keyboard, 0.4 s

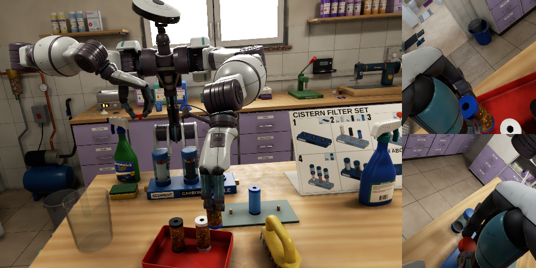R -245 230 1023, 10 100 -3, 93 -8 37, 21, tips 21 35 153, 29 78 155, 6 74 155. L 8 354 590, -2 100 2, 12 -1 99, 26, tips 22 -32 153, 30 -81 155, 6 -75 154. Base. Camera 522, -2 31 95, 100 7 0

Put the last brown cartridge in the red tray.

R> x15 L> f32 s5 x15
